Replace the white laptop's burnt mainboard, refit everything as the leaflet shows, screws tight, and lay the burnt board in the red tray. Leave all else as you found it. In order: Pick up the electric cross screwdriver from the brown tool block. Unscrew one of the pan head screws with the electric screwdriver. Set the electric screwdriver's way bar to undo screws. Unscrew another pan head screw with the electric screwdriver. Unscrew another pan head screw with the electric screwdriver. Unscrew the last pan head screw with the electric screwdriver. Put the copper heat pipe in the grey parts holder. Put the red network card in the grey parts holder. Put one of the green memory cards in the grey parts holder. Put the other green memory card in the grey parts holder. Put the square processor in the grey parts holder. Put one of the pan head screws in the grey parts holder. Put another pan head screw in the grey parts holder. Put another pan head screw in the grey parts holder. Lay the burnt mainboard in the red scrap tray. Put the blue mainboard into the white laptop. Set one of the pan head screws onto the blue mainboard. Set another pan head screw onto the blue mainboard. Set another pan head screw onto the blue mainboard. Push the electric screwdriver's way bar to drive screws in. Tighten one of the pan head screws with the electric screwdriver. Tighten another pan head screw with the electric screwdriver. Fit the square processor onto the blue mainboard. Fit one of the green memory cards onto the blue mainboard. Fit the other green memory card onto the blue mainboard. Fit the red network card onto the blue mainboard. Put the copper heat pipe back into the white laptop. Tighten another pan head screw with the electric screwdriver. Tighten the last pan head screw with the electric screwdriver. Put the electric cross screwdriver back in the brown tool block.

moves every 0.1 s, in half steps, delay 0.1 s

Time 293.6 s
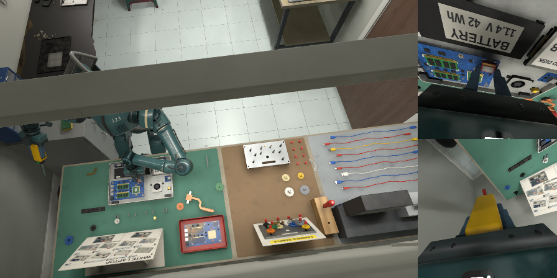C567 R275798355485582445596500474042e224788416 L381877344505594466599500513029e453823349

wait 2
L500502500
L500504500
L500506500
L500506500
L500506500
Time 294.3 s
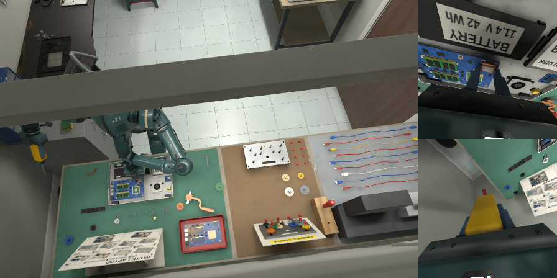C567 R275798355485582445596500474042e224788416 L381878344505594466599500513029e453824349

L500506500
L500506500
L500500500
hold
hold
hold
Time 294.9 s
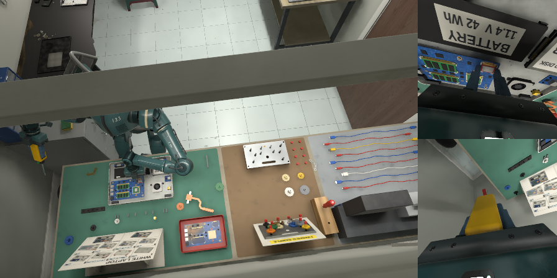C567 R275798355485582445596500474042e224788416 L381879344505594466599500513029e453824349

hold
hold
L500500500500500500514
L500500500500500500509
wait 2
L500498500
L500488500
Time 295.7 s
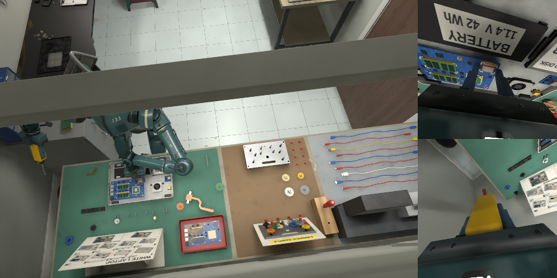C567 R275798355485582445596500474042e224788416 L381879344505594466599500513038e453824349

L503476499500500500495
L523466494502492501500
L549462485504480505495
L577472476507468507500
L598488470509460508495
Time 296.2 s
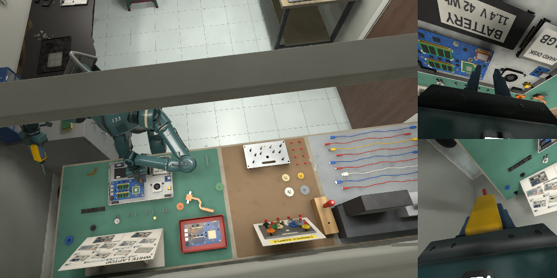C567 R275798355485582445597500474042e224788416 L388871341505595468598502522028e458820351

L608496470510456510500
L609498468510456510500
L606496469509456508500
L609496468510454507500
L609496468512454508500
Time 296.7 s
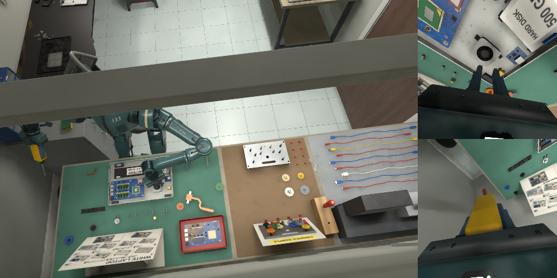C567 R275798355485582445597500474042e224788416 L415870333508598480581506558023e479812371

L608498470510456510500
L608498470509456508500
L606496469509456508500
L605496468509456508500
L605498468509456508500
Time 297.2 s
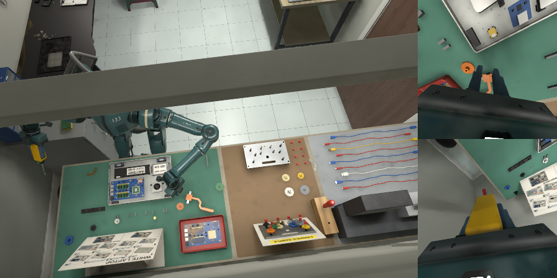C567 R275798355485582445596500474042e224788416 L443869325505600492551504586023e487805387

L598506470509458508500
L587514475510464507500
L557526484505476503500
L527536492502488501500
L507528500
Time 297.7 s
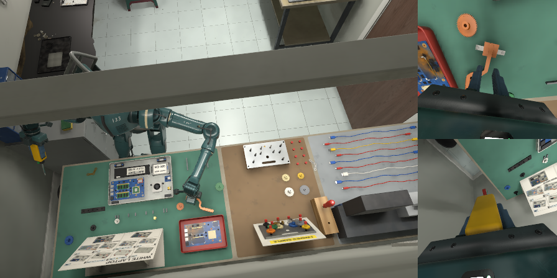C567 R275798355485582445596500474042e224788416 L463873319500600500523500597023e488805389

L500512500
hold
hold
L500500500
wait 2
L500506500
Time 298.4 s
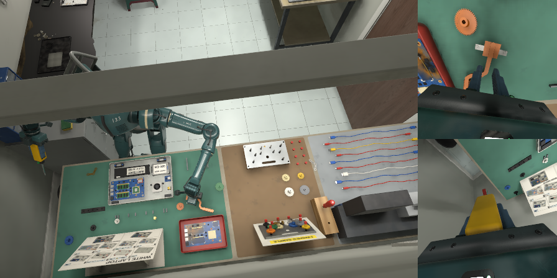C567 R275798355485582445596500474042e224788416 L464876319500600500523500597023e488805389

L500514500
L502522501
L503524499500498500500
L503520499
L500512500
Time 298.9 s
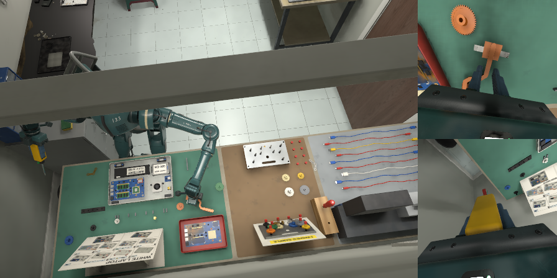C567 R275798355485582445596500474042e224788416 L464880319500600500522500598023e487806388

L500506500
L500502500
hold
L502498501500500500477
hold
L500500500
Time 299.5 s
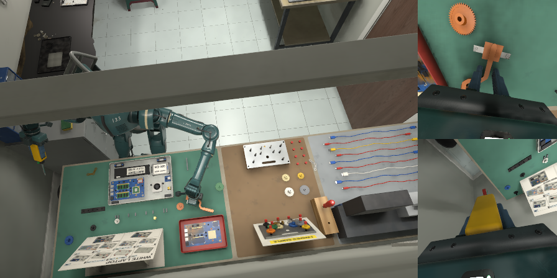C567 R275798355485582445596500474042e224788416 L464881319500600500522500598023e487807388

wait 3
L500500500
L500498500
L500496500
L500490500
L500480500
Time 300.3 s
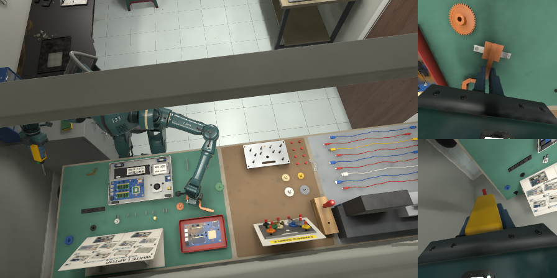C567 R275798355485582445596500474042e224788416 L464881319500600500522500598009e487806388

L497454501
L490434500
L461440507500496500500
L430464513500490500500
L405484515500488500500e494500477
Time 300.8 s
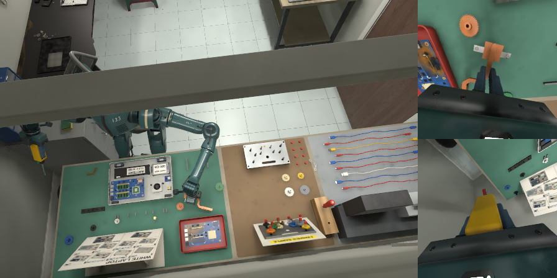C567 R275798355485582445596500474042e224788416 L461869319500600500521500598009e488804389

L393494518500486500500
L389498520500486500500
L389502520502486501500
L387502519501486503500
L386500521499486502500
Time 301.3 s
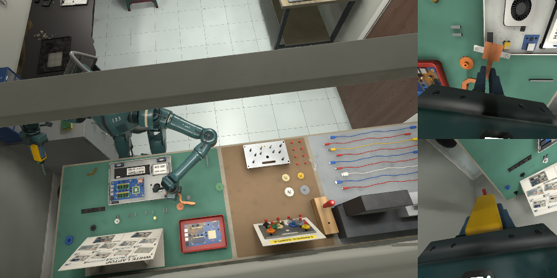C567 R275798355485582445596500474042e224788416 L434867324501600500509500600009e484807380

L387500519499486502500
L387500519500486500500
L387500519500486500500e443516427
L389502520500486500500
L397510519499486502500
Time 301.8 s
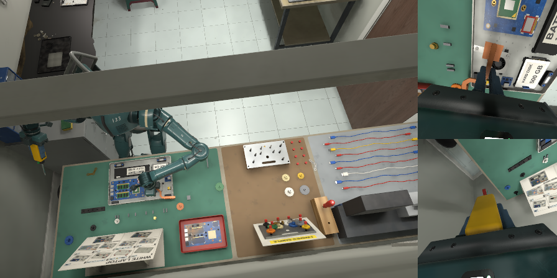C567 R275798355485582445596500474042e224788416 L405867329501600500496500600009e472812363

L415522517501488503500
L447534510
L478540504500496500500
L494528501
L499512502500500500500
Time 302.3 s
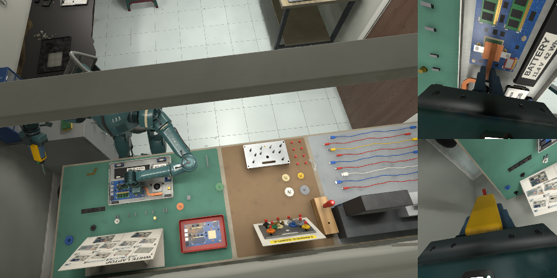C567 R275798355485582445596500474042e224788416 L387874333500600500488500599009e460818352

hold
hold
hold
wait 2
L501506498
L501512498
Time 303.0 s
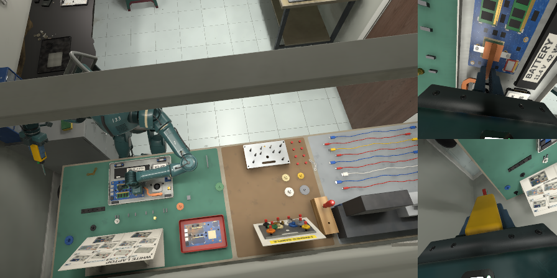C567 R275798355485582445596500474042e224788416 L387875333500600500488500599009e460819352

L500512500
L500508500
hold
hold
L500500500
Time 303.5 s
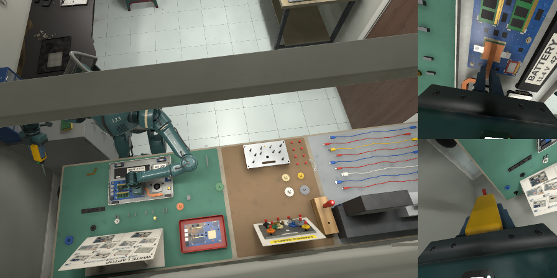C567 R275798355485582445596500474042e224788416 L387878333500600500488500599009e460820353

hold
hold
hold
hold
L499496502
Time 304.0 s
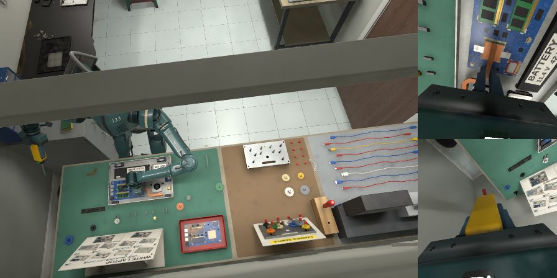C567 R275798355485582445596500474042e224788416 L387878333500600500488500599009e460820353

hold
hold
L500502500
hold
L500502500
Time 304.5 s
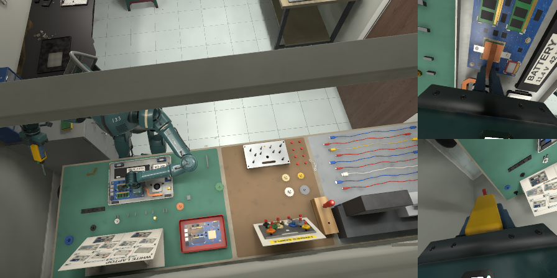C567 R275798355485582445596500474042e224788416 L387877333500600500488500599009e459820352

hold
hold
hold
L500500500
L500502500
L500504500
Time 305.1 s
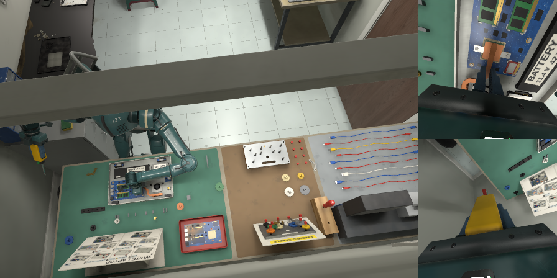C567 R275798355485582445596500474042e224788416 L387878333500600500488500599009e459820352

L500504500
L500504500
L502506501
L500500500
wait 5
L502500501500500500514
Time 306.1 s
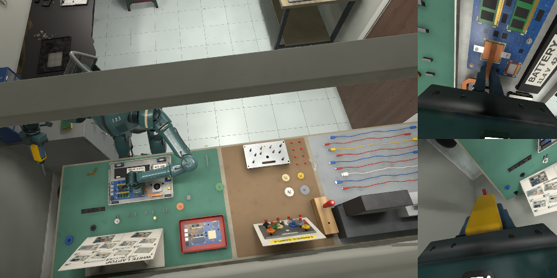C567 R275798355485582445596500474042e224788416 L386878333500600500488500599009e459820352

L502500501500500500513
hold
hold
L500498500
L500492500
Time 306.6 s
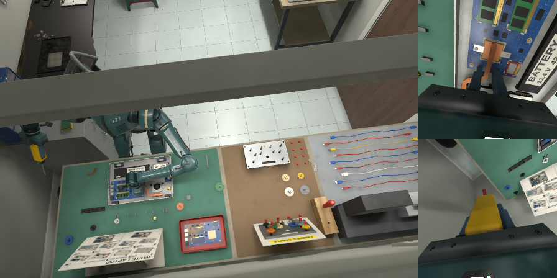C567 R275798355485582445596500474042e224788416 L387878333500600500488500599022e459820353

L500480500
L503454499500502500500
L506432499500506500500
L514430500500516500500
R504500501 L527442499500526500500
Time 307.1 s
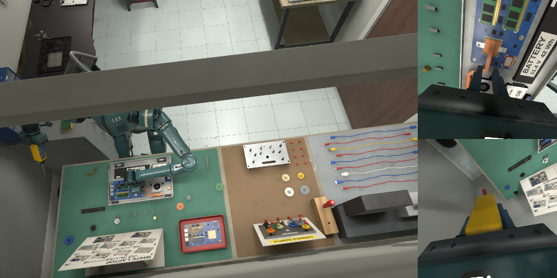C567 R275798355485582445596500474042e224788416 L387868333500600500491500600022e460817352

R518506498503498499500 L537454499500534500500
R541514494507496500500 L540458498500538500500
R567524488513494499500 L540462498500540500500
R588532485516492499500 L542464500501540498500
R599536483517492497500 L542462500501540498500
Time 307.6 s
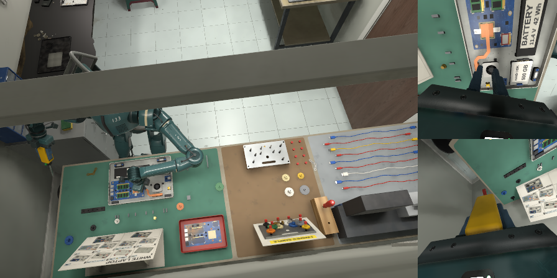C567 R285802353487586450597502477042e227784408 L397856333500600500523500597022e467810357

R601536484517492497500e554466401 L540462498500540500500
R601536484517490497500e563470405 L540462498500540500500
R601536484518490498500e568478408 L540462498500540500500
R601536484518490498500 L542464500501540498500
R599534483517492497500 L540464498500540500500
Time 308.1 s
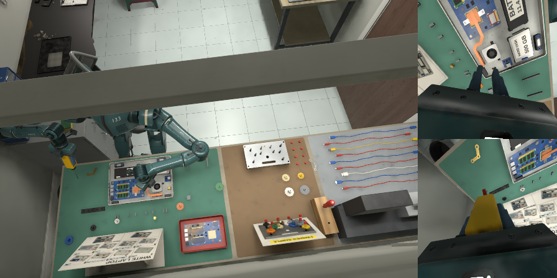C567 R311812349492593464599503485042e241777382 L407846332500600500556500583022e474805363

R599534483517490497500 L539462500500540500500
R599536483517490497500 L539462500500540500500
R599536483517490497500 L540462498500540500500
R599534483517492497500 L542462500501540498500
R599534483517492497500e589510455 L542462500501540498500
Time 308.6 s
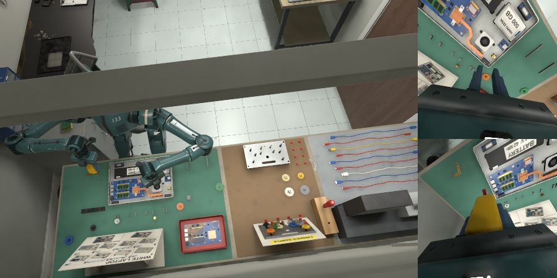C567 R340823344496598480600503494042e268778360 L419836332500600500584500555022e480801371

R599534483516490499500 L539464500500538500500
R600534482516490499500 L539464500500538500500
R600534482517490497500 L540462498500540500500
R596534481517492497500 L540462498500540500500
R587536483514492497500 L539464500500538500500
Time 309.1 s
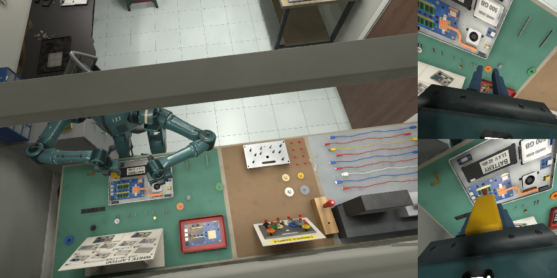C567 R363832340498600494600502502042e288782352 L428827332499600500597501526022e482800376

R562536487509494497500 L532470500498532499500
R535532492506496499500 L524478500498524499500
R511516495 L512488501501512498500
L504496501501504498500
hold
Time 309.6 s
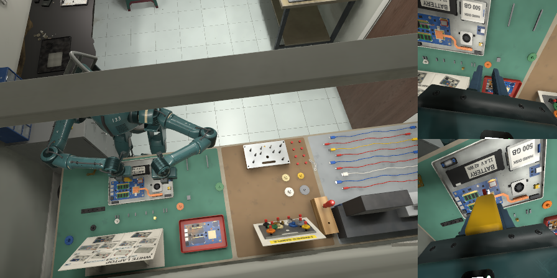C567 R375839338499600500600501505042e302789350 L434821332500600500600500505022e484798379

R498498499
hold
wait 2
R501502498
R503506495
R505508493
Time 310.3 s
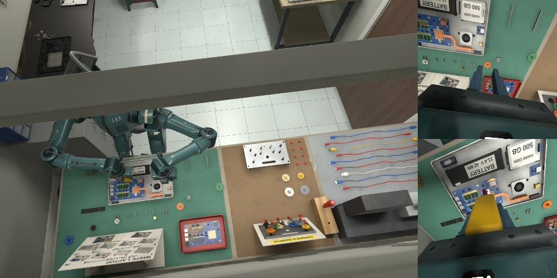C567 R375840338499600500600501505042e302789350 L434821332500600500600500505022e484798379

R503508492
hold
R501500498
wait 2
R500500500
R500502500
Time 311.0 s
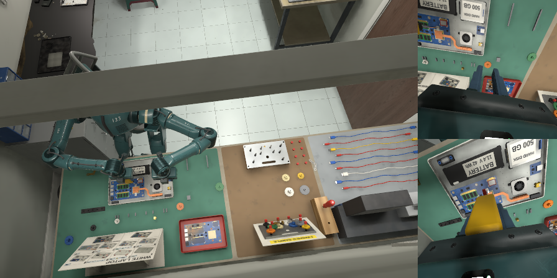C567 R376841336499600500600501505042e302790350 L434821332500600500600500505022e484798379

R500506500
R500508500
R502510501
R500510500
hold
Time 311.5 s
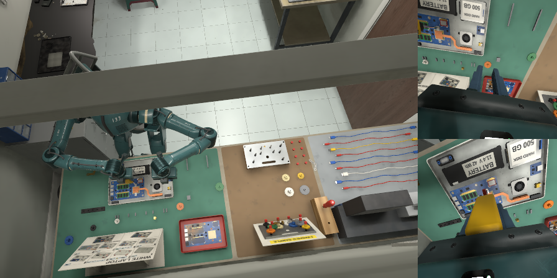C567 R376842337499600500600501505042e302791350 L434821332500600500600500505022e484798379

hold
L498500499
hold
hold
R500508500
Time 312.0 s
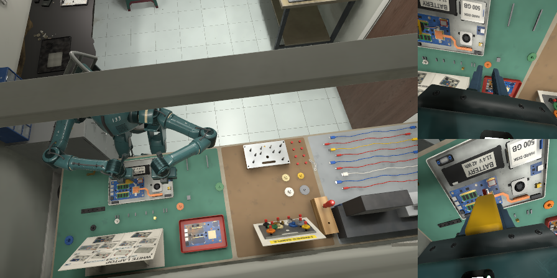C567 R376843337499600500600501505042e302791350 L434821332500600500600500505022e484798378

hold
R500506500
hold
hold
hold
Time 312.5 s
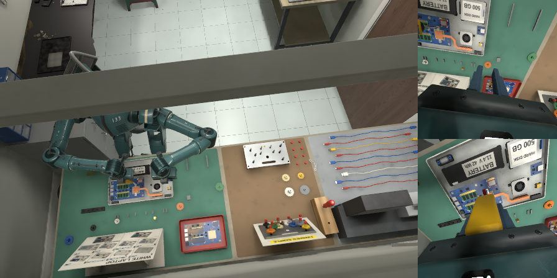C567 R376843337499600500600501505042e302791350 L434821332500600500600500505022e484798378

hold
R500508500
hold
R500510500
R500512500
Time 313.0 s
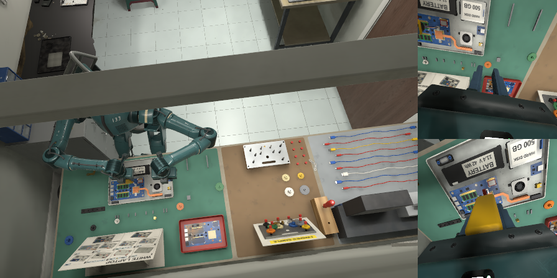C567 R376843337499600500600501505042e302791350 L434821332500600500600500505022e484798378

R500514500
R500516500
R500516500501500498500
hold
R500516500
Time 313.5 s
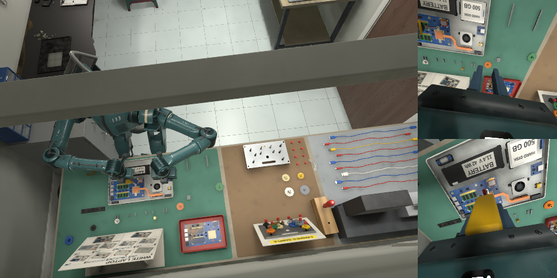C567 R376843337499600500600501505042e302791350 L434821332500600500600500505022e484798378

R500516500
hold
L501500498
hold
hold
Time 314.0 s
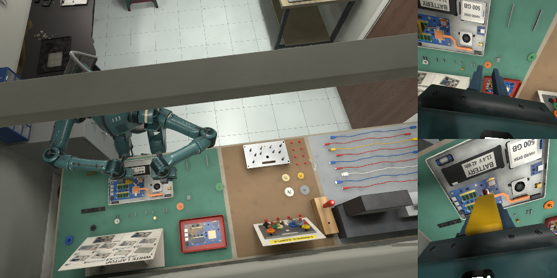C567 R376843337499600500600500505042e302791350 L434821332500600500600500505022e484798378

hold
hold
R500516500
hold
R500516500
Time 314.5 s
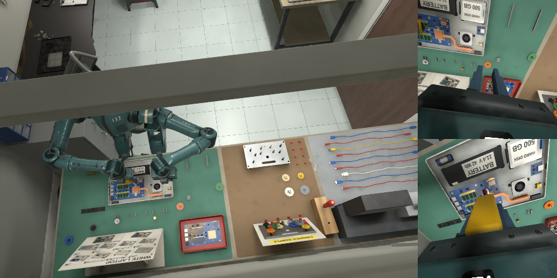C567 R376843337499600500600500505042e302791350 L434821332500600500600500505022e484798378

hold
hold
hold
R500516500
hold
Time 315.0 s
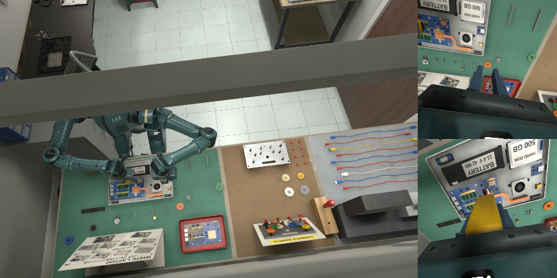C567 R376844337500600500600500506042e302791350 L434821332500600500600500505022e484798378

hold
hold
hold
R500508500
R501498498
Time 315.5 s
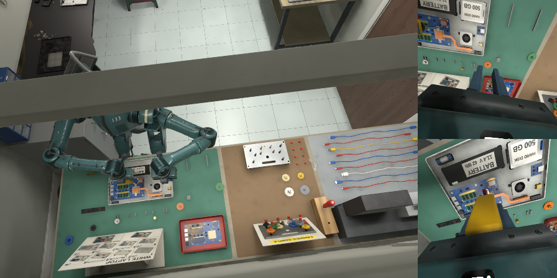C567 R376844337500600500600500507042e302791350 L434821332500600500600500505022e484798378

R502478489
R504458476
R506460449
R508478432498500499500
R508502442
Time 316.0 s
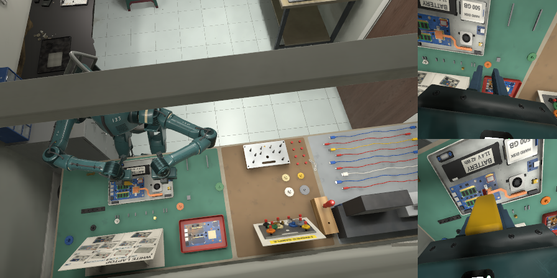C567 R376838331500600501600500505042e304789350 L434821332500600500600500505022e484798378

R506514467
R502512487
hold
hold
hold
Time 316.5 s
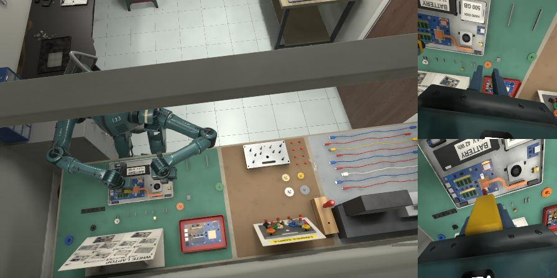C567 R377839323500600501600500505042e308790350 L434821332500600500600500505022e484798378

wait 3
R499502497
R498508496
R498510496
R499508497
R499504497
hold
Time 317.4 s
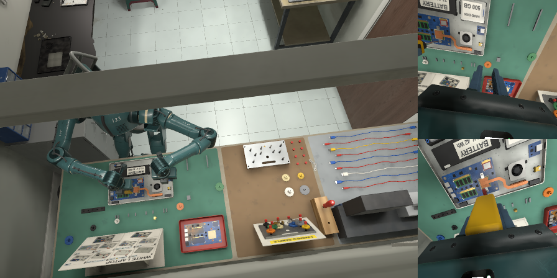C567 R377841322500600501600500505042e307792350 L434821332500600500600500505022e484798378

hold
hold
R500500500
R500504500
R500508500
R502508501
